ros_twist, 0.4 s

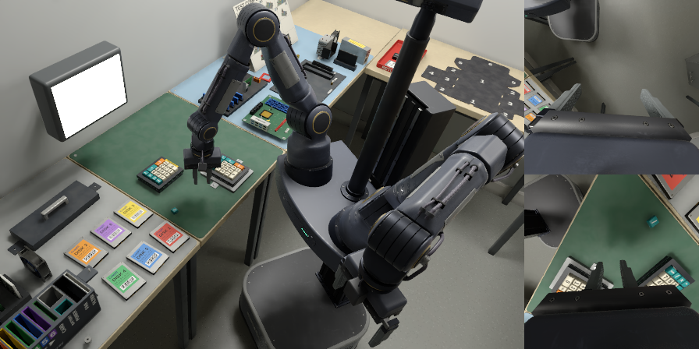R 392 -241 73, -1 0 -100, 97 -25 0, 30. L 327 413 357, 0 0 -100, 0 100 0, 110. Base. Camera 707 623 1054, -37 -60 -71, -90 42 11

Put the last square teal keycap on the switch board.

right_twist: {linear: {x: 0.205, y: 0.078, z: -0.019}, angular: {x: 0.00, y: 0.00, z: 1.16}}
right_gripper: {position: 0.030}
left_twist: {linear: {x: 0.000, y: 0.000, z: 0.000}, angular: {x: 0.00, y: 0.00, z: 0.00}}
left_gripper: {position: 0.110}
cmd_vel: {linear: {x: 0.000, y: 0.000}, angular: {z: 0.000}}
